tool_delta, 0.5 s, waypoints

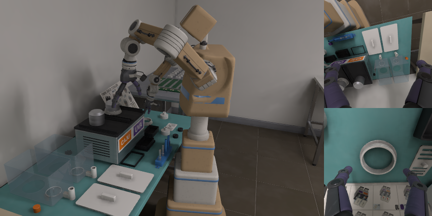R -108 809 1864, -24 97 9, -34 0 -94, 124, tips 0 -71 146, 0 69 146. L -139 396 1070, -7 100 4, -49 0 -87, 126, tips 0 94 133, 0 -94 134. Base. Camera 868, 1 37 93, 100 -3 0

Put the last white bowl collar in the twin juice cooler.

R510502537500500500500t500500500i500500500 L500500500i500501500 B500500500
